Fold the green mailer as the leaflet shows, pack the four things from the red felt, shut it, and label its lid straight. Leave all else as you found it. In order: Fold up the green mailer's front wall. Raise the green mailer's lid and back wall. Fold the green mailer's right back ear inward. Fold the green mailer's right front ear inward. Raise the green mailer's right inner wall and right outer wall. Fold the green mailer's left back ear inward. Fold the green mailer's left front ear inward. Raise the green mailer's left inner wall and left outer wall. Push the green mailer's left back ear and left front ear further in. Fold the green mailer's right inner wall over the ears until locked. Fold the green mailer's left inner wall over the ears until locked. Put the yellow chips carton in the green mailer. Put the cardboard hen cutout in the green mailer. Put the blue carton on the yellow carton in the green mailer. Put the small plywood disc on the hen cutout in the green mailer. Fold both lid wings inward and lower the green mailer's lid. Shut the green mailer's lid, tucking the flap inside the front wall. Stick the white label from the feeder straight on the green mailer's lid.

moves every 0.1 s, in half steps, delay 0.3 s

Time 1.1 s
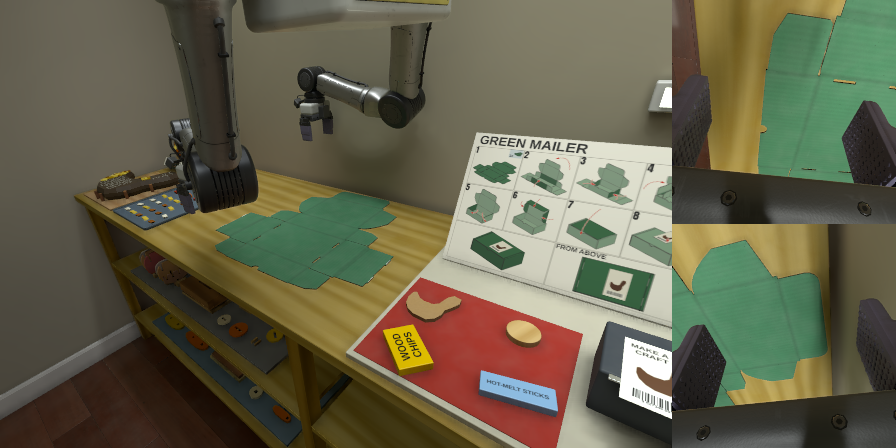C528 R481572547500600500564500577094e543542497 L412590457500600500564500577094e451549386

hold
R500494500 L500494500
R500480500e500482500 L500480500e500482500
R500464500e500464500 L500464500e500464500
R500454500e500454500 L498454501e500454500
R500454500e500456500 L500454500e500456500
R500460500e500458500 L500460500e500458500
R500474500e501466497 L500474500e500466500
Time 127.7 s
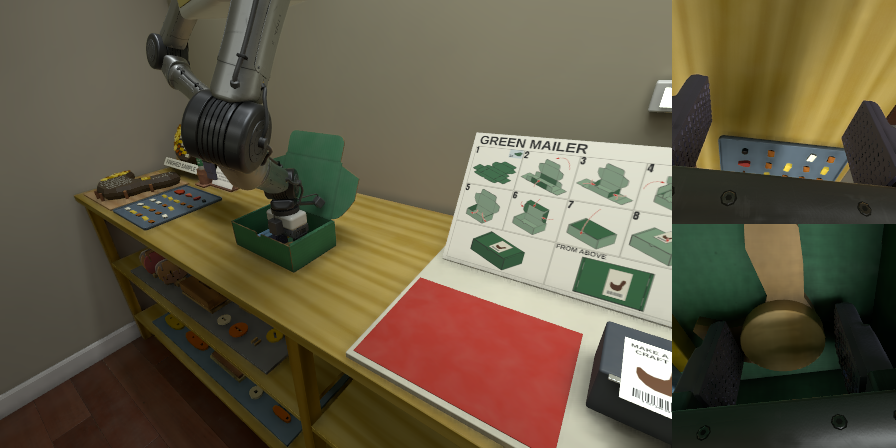C528 R464620444500600500575500434066e461529376 L417581491500600500434500424094e371500549

hold
R500484500
R500462500500500500497e499492481 L501500502500500500485
R498434497500498500500 L507496503496500501500
R501412494500492500500 L519490506489498502464
R510402490500476500500 L542480515478498503500
R525404488500458500487 L565472524466498504460
R540410485499438498500 L584462535457496505460
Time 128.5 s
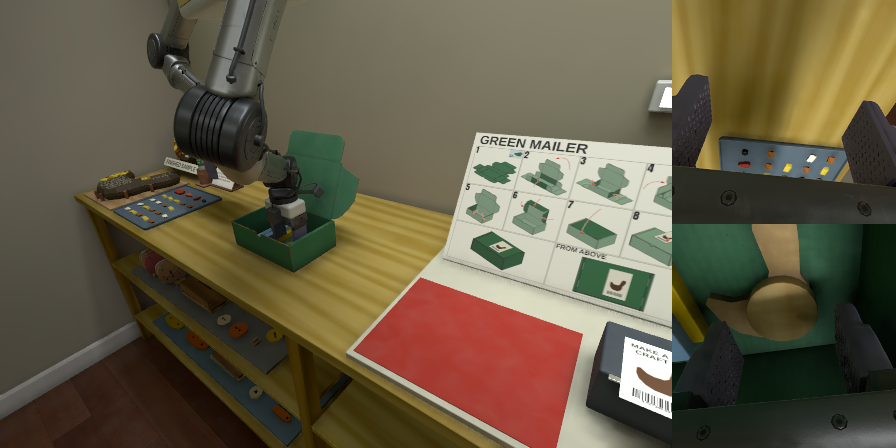C528 R464607443500600500577501436063e460526370 L419580492500600496435497424090e372499551

R548416482499424498491 L591456537454494507468
R551420480498418501500 L589462541458496506500
R555422482501418504500e608510470 L577472542467496505500
R562434492503422512500 L559484540481498503500
R573446504503426522496 L542494537491498501500
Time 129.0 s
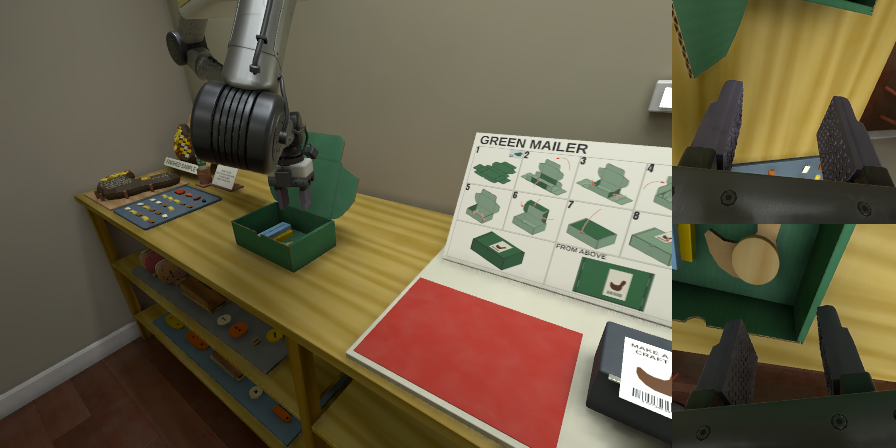C528 R472586440500600500598500479045e470525360 L437571500497594465438471427050e382496564

R583462523503432537500 L525500526
R590472536503438547500 L512500514498500501500
R593480541504448548500 L506500505
R588482544503456544500 L501502502500500500500
R572488545501470530500
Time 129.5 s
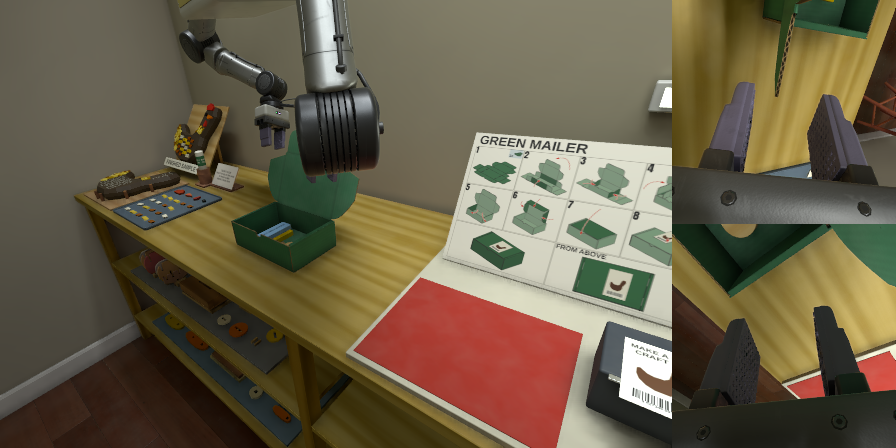C528 R493571442475597497584523549041e507529362 L449568509496588453439460431040e390493573

R555494545502484518500e570498554 L497500499
R535498534e554494536
R525500522
R510502510500500500500
hold
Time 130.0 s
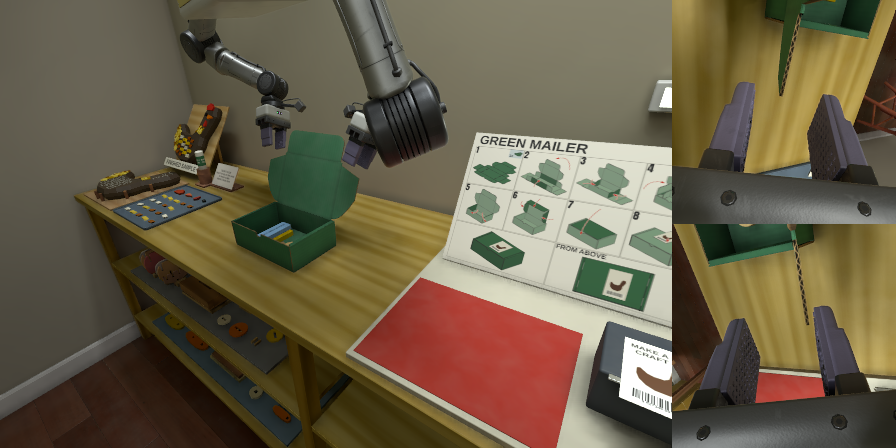C528 R509568453455589490562540567041e524530375 L449568509496588453439461431040e390493573

hold
hold
hold
hold
R494508499500500500494 L499508496500500500494
R491516497500500500486 L499518491500502500487
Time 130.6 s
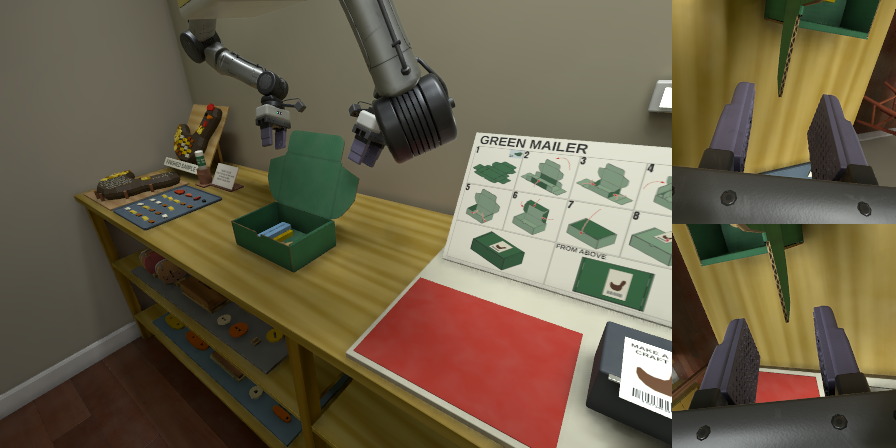C528 R511568455455589490562540567041e528530378 L450568509496588453439461431040e390493573

R481530494501500497500 L498530482501502497500
R477540491501500497478 L499538477501502497478
R474542491502502499500 L495542475502502499500
R479538495 L497540478502502499500
R483530497 L498532482
R489522498502500499482 L499522488500500500482
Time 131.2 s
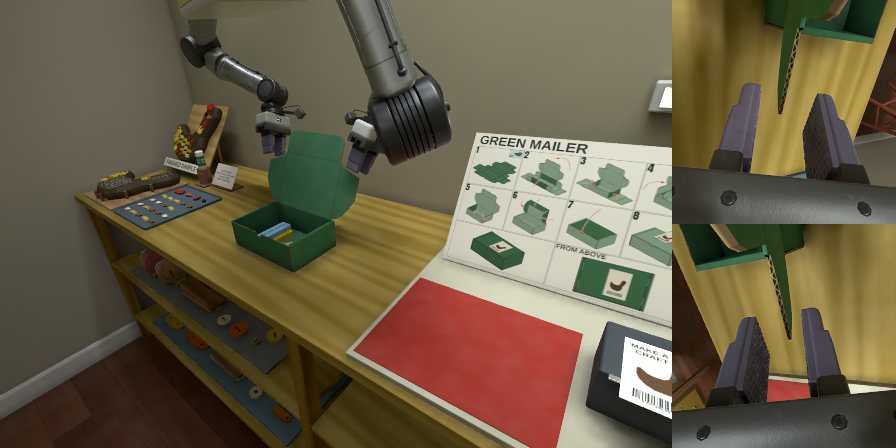C528 R508574454456589490563539567022e526530377 L449574506496588453438461432028e391498570

R494512499 L501510494
hold
L500500500
hold
R497500499499506498500 L499500498503494501500
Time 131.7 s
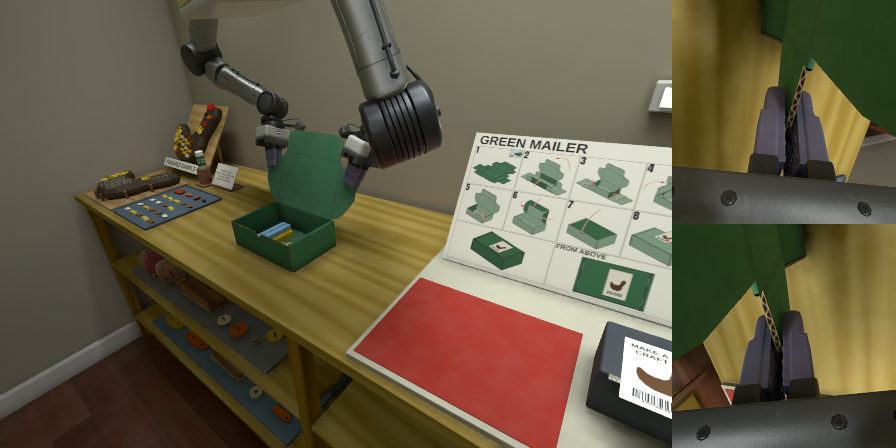C528 R504581453456589491564538567002e522531375 L449582502496589454438462432002e391503565

R494498499497514495500 L497498495505486504500
R489498495494526492500 L495496489508470509500
R486496493489538488500 L494494485512458511500
R482494491488548486500 L493494478515448514500
R480494492487552485500e442504479 L493492476516444516500
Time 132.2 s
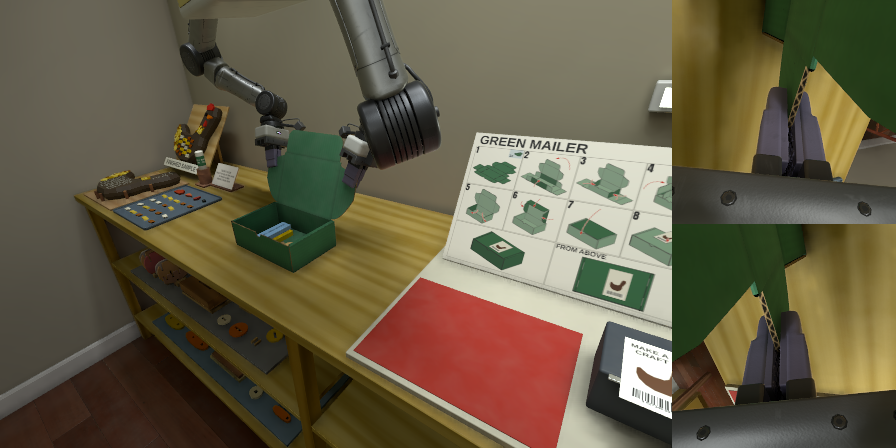C528 R504581452458590493569537562002e520531374 L448581501498590456443463427002e389503564

R478494493489554483500 L496494476517442515500
R476496497488556482500 L496494476517442515500
R474496498488556482500 L500494476517442515500
R473498499490558482500 L502496474516442513500
R472498497492558481500 L500498471518442509500
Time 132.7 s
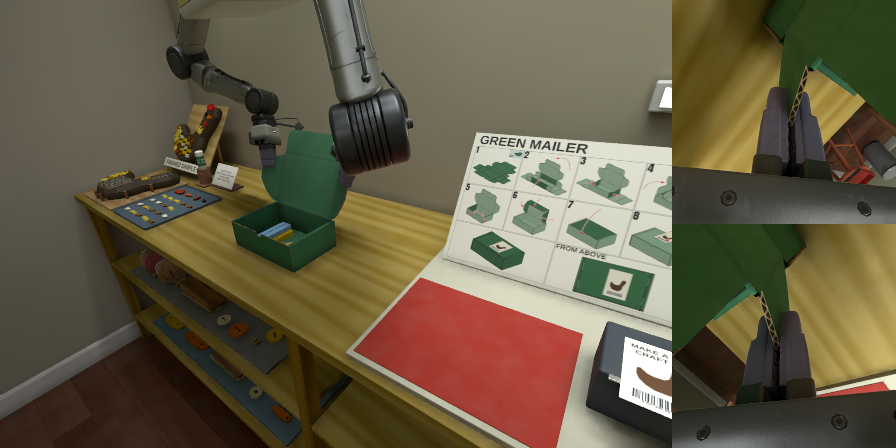C528 R500579450469595500593530522002e507532368 L446579497504595470489470405002e380507551

R471500496497556481500 L497500468519442504500
R466504492507554478500 L495504465522446497500
R462508487515554475500 L494508463525448488500
R460512484521552474500 L489512459529448483500
R460514484524548471500 L489514459529450478500
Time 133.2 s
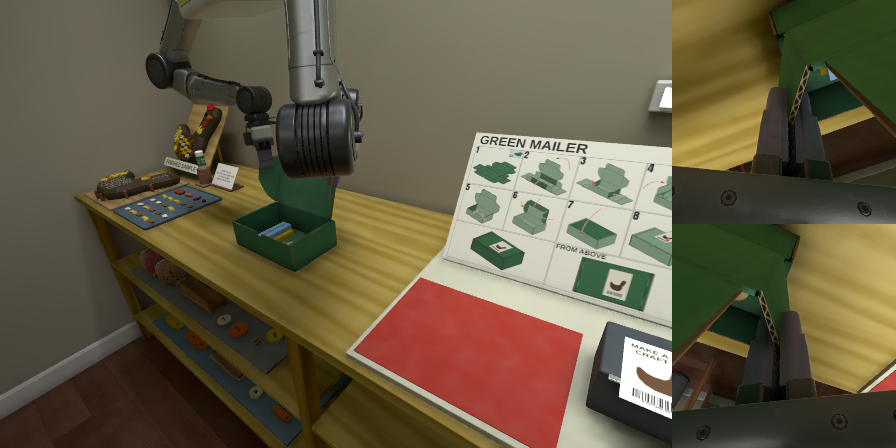C528 R493578449488599505595513472002e488530364 L446578490507599489541487410002e371512528

R462518480527544472500 L486518461529456475500
R463520477530536473500 L482520464530464473500e478476404
R468524474532524473500 L478524464530476470500e487478427
R472528473534514472500 L476526468530486470500e495484443
R478530474533508470500 L476528472531492471500e502494457
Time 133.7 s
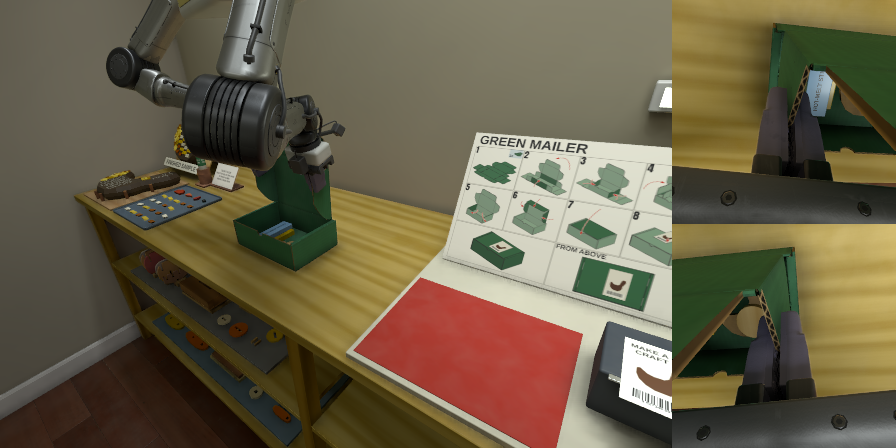C528 R484579445518596522578500437002e468521355 L444580481520596520572500431002e364508502

R479530476531504471500e465470488 L478530474531496471500
R480532477530500473500e500492490 L478532479530500473500
R483534478529498471500e542516491 L482532481531502474500
R488528482525498476500e551526497 L485528486526502478500
R492520488518498483500 L492520488518500483500
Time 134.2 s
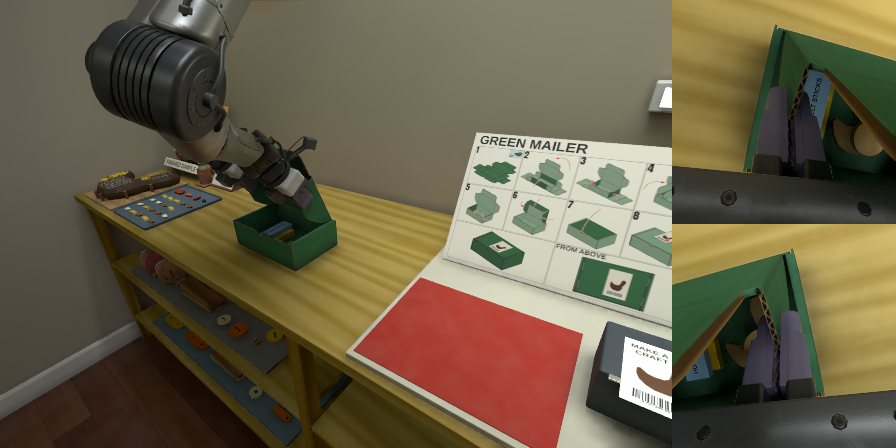C528 R477586439544576547570504429002e455509347 L438586473541576550580497440002e363506488

R495512496510500493500 L494510495509500492500
R499504498505500497500
L500500500502500499500
hold
L500500500500500500523
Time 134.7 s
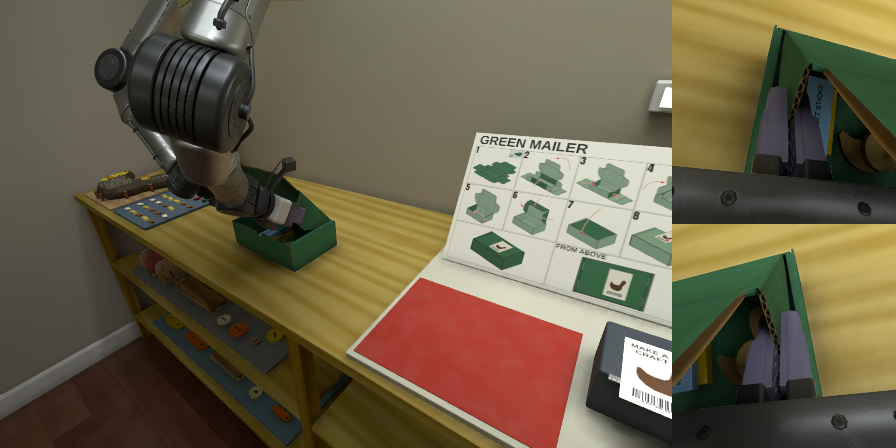C528 R474592435556556561572505430002e464513346 L435592469553556563579496438002e369511484

hold
L498500501501502502500
L496498501502506503500
L492494498506510505521
L480486489508514509500
L469476483510518510514
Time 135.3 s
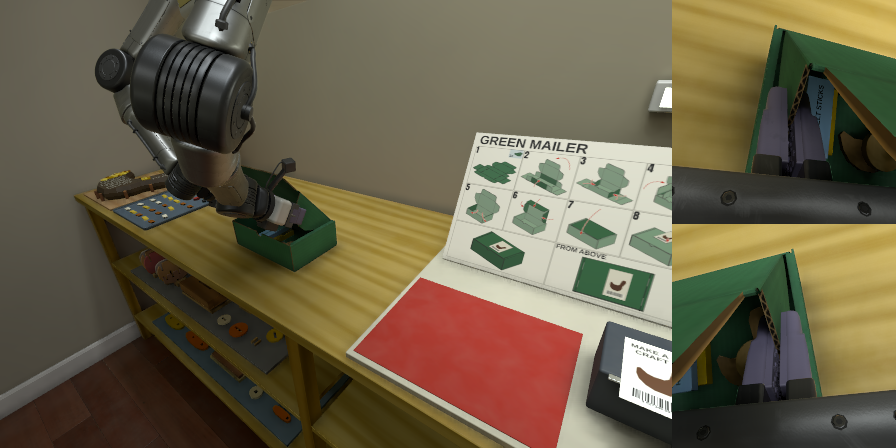C528 R474592435556556561572504431002e464513346 L435592469553556563578496438005e369511485

L460468484504524517500
L458466495499530523513
L461468517485536532500e453456588
L464472536474544540511e465464645
L471476554467550547500e482466669
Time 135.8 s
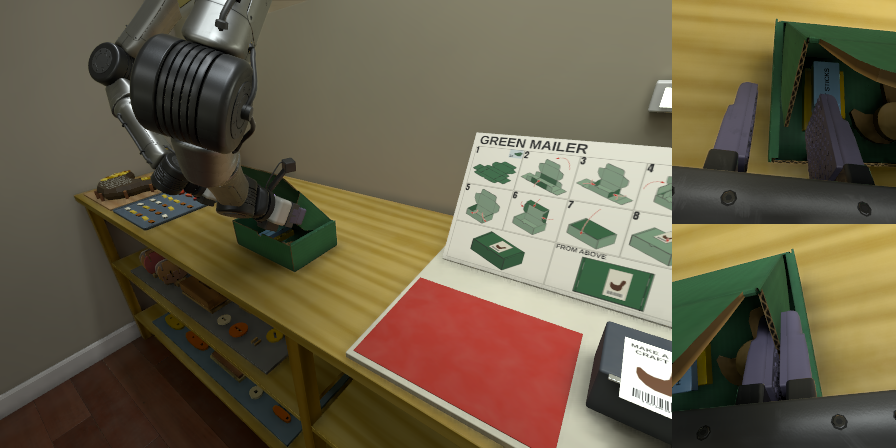C528 R474592435556556561572504430002e464513346 L429587466557558558568507427037e364506487

L479478555465552548509e500466664
L500482550470554545500e524482646
L524490546475556541500e550504630
L543498546479558541509e573524618
L552500544481560540500e589532606
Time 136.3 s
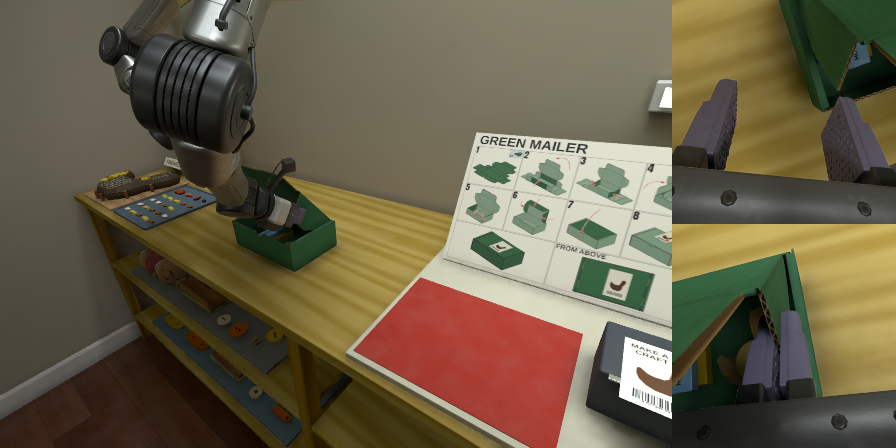C528 R474592435556556561572504431002e464513346 L420579477544589514526503403065e358495529

L559502544481562537507
L564502544480564538500
L565506535480562538503
L571512512478552535500
L574520481474538530503
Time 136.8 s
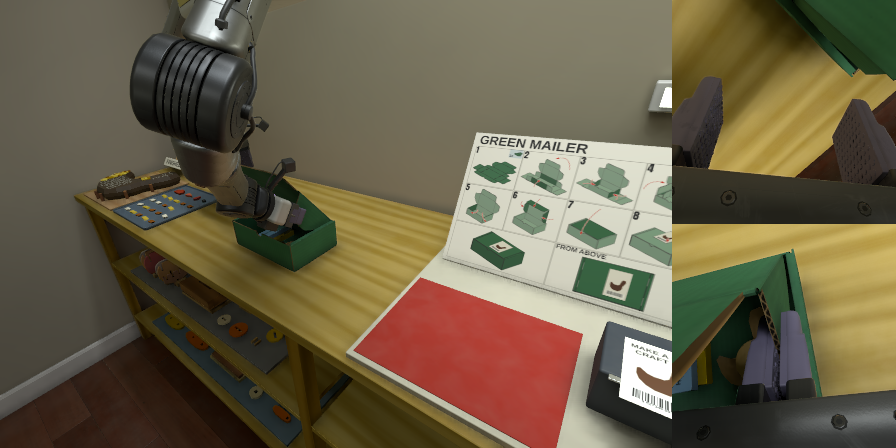C528 R474592435556556561572504430002e464513347 L432578489509598482474484405081e380503556

L578526452472526526500
L580528436471520525503
L579530427471516522500
L574532431475512520500
L559532438480510516500
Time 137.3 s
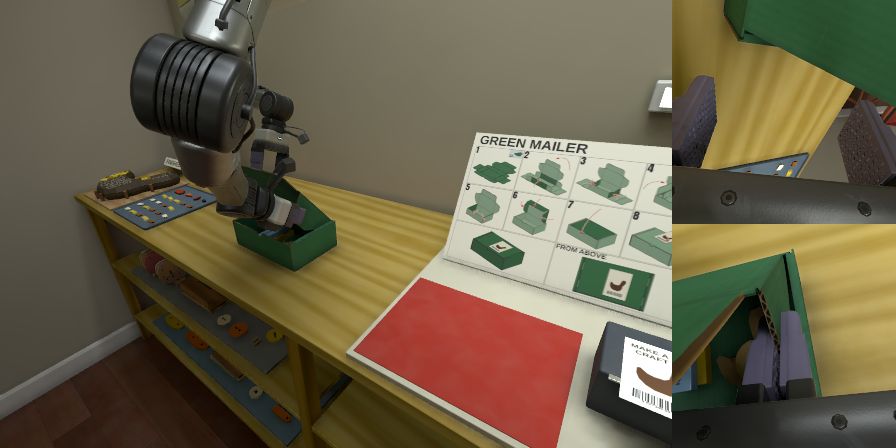C528 R474592435556556561572504430002e464513347 L449582488475590465449457425087e402517557

R500500500501500502523 L544532448486508512500
L524530460492504506500
R499500498499498498500 L510528472
R499500498498494497500 L502520484
R498496494497490495500 L502512492
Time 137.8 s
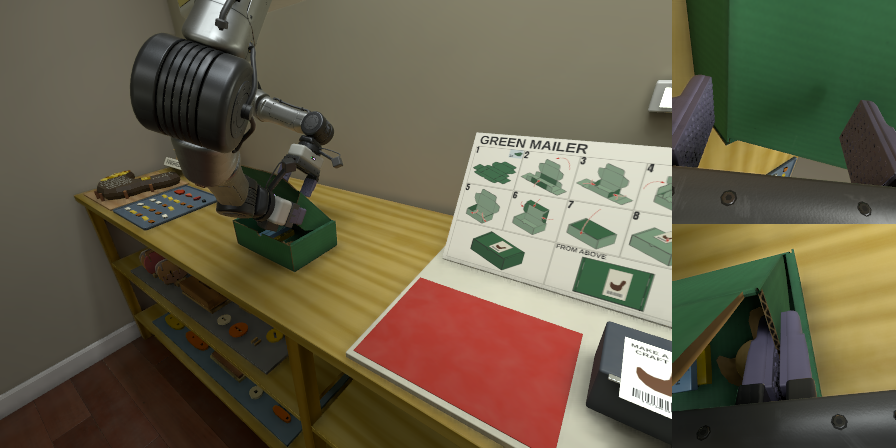C528 R474592435556556561572504430002e464513347 L467591471456575450451434443090e427532541

R495488482494488492500 L499506496
R486478469490486492491
R481466457487484495500
R484454448485490503485
R492448442484502516500 L500502500
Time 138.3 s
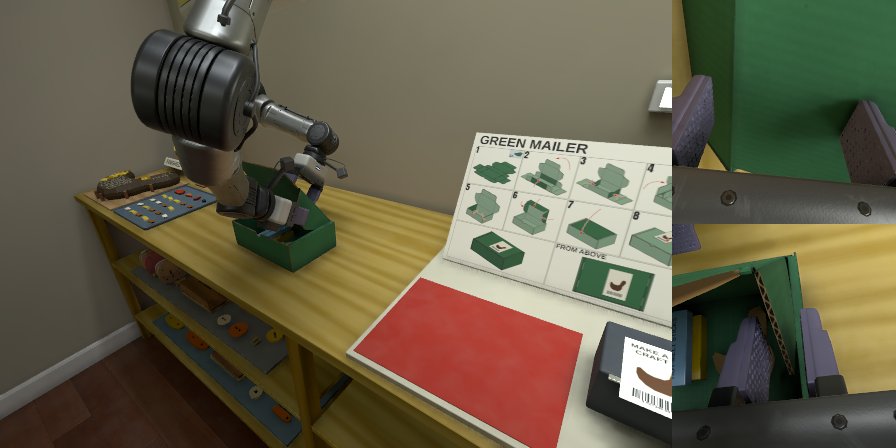C528 R473590432554556563577498436025e466510343 L468595467456574450451433444090e428533538

R498448448482512524500e507442449
R505458461487514523500e525462462
R506474477491510518500e529482475
R502488489e518494490
R501496497499502503500
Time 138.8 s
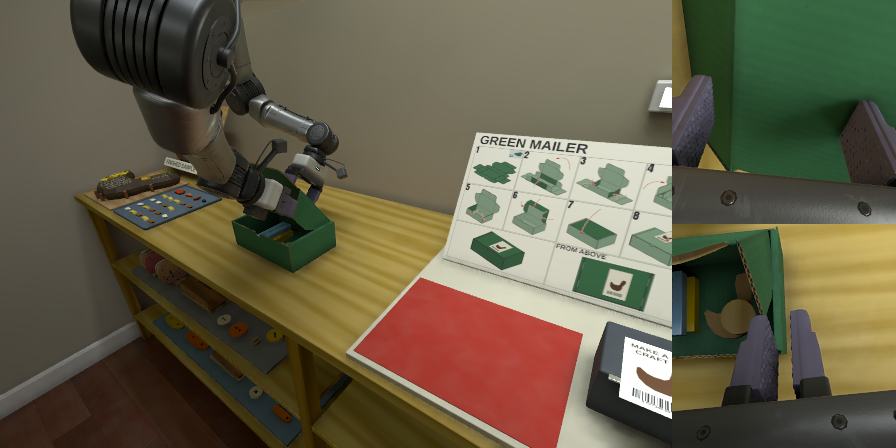C528 R471579420547568556578497438010e466498332 L468595467456574450451433444090e428533538

R500500500
hold
R498496501498500501490
R493480500492500506500e514500495 L499504498
R482464505488502511500e523504494 L499510498500502500500
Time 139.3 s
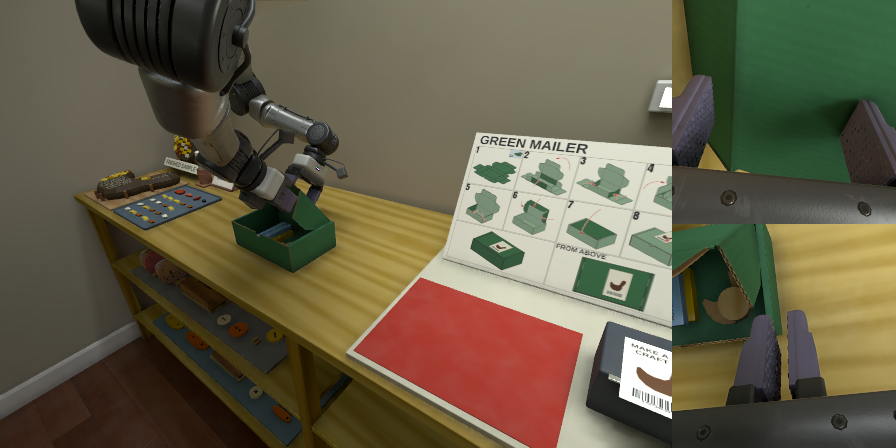C528 R472576417543574551575501434010e470495328 L468595467456575450451433444090e428533538

R469450514483502514500e514508500 L499516498
R450446527485502513500e485510513 L498520497
R436460548e465528531 L493518493
R427482564502500499500e448538548 L490512490
R429496573507500493500e436536555 L490506490
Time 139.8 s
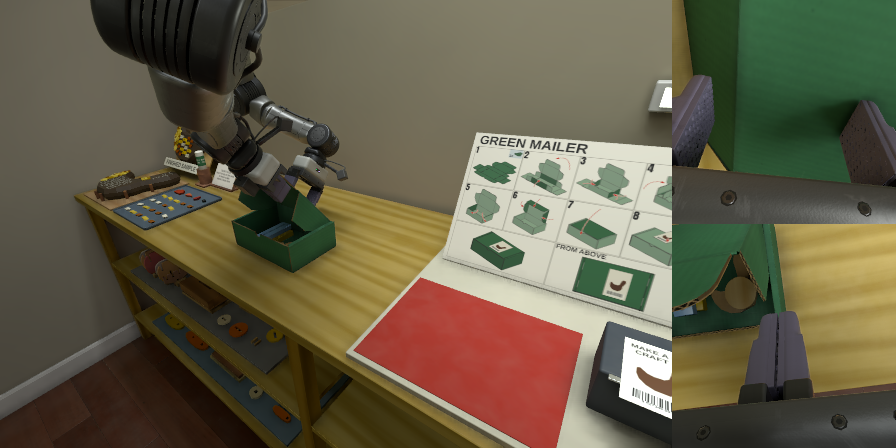C528 R467567419538582542575500434000e472496329 L468597467455574450451433445090e428534537

R433502565510500493500e438528554 L489504488
R446512549508500494500 L490502490
R462520533505500497500 L494502492
R474528522
R482532512
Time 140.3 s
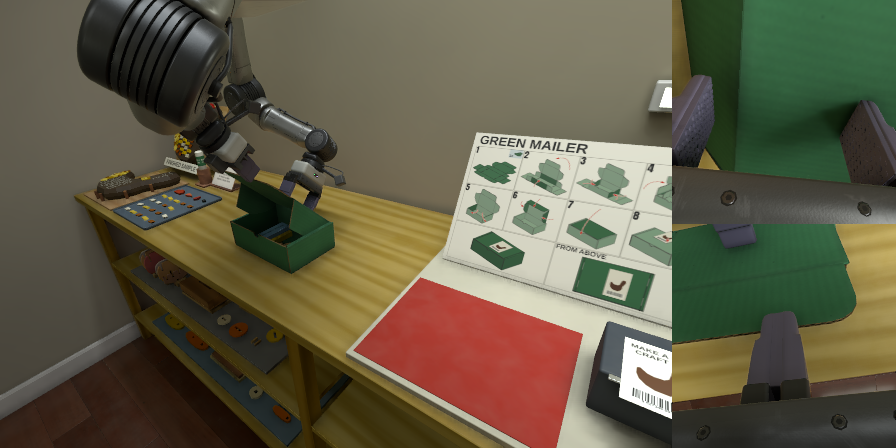C528 R450564433540581544574500433000e460503339 L466599465455574450451433445090e428534536

R487532506
R489532502
R493534497 L498500497500500500500
R497536495
R501540497
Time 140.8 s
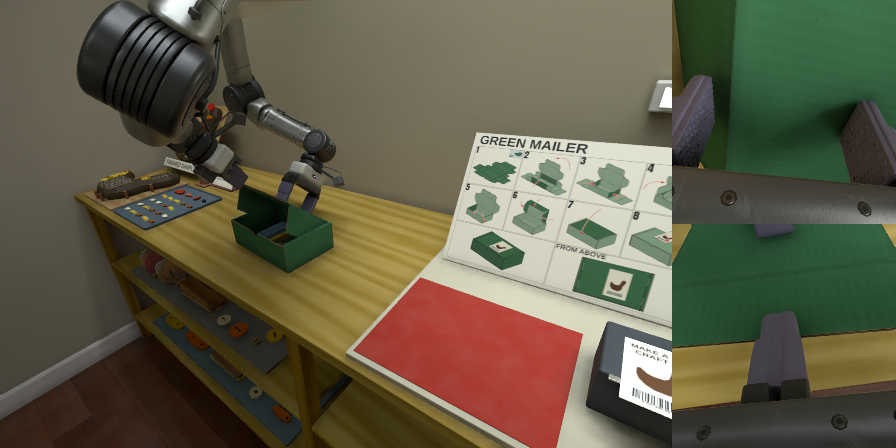C528 R442571438541579546574500433000e454508347 L465599464456574450450433445090e427534536

R506542501
R509544506
R515544512
R520544515
R523542520
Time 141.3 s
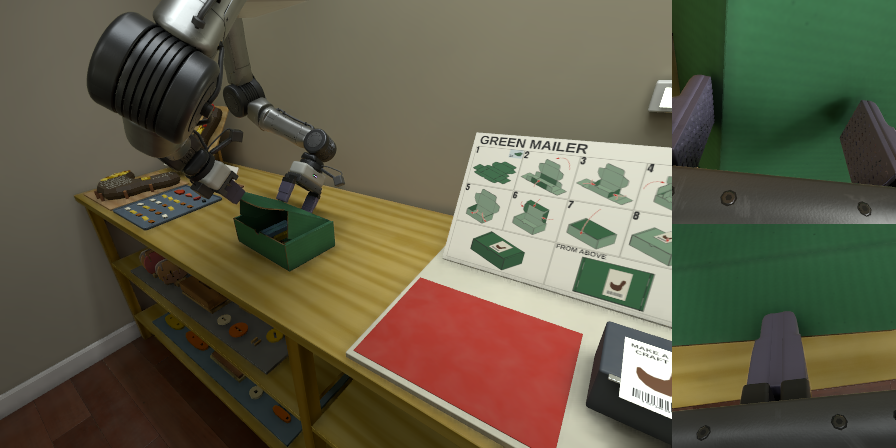C528 R439580436540580545575500433000e454510349 L466599465456576452449435444091e428534536

R521540520
R521534520
R522530521
R522526521 L496502493500500500500
R522522521 L496502493502500499500
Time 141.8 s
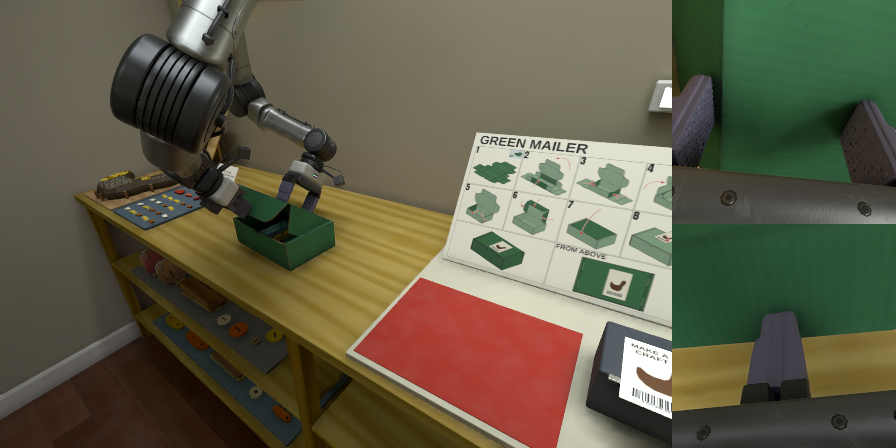C528 R442590439541579545574500433000e456515354 L466599465456575451450434444091e427534536

R518520516 L496504493504498495500
R512520511 L496504493507498493500
R507522503 L493506493510500490500
R501524497 L493508493513500487500
R494526492 L493508493514500485500
